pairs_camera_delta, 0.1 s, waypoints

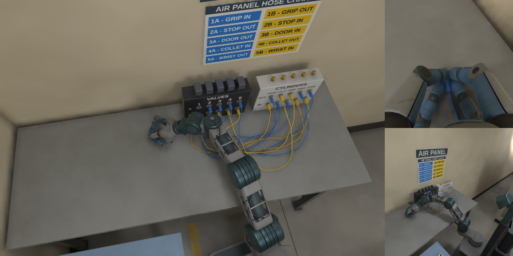R -178 29 1332, -72 18 67, 61 -30 74, 10, tips 0 -10 158, 14 0 158, 0 19 159, -21 0 157. Base. Camera 1226, 1 -45 -89

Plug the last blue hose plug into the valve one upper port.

position x=-1 y=+2 z=+3 rotation rx=+0.2 ry=+0.6 rz=+0.2 grip=-10 thumb thumb_x=+0 thumb_y=+5 thumb_z=-1 index index_x=-4 index_y=+0 index_z=+0 middle middle_x=+0 middle_y=-7 middle_z=-1 ring ring_x=-1 ring_y=+0 ring_z=+0 | base forward=+0 left=+0 turn_left=+0.0
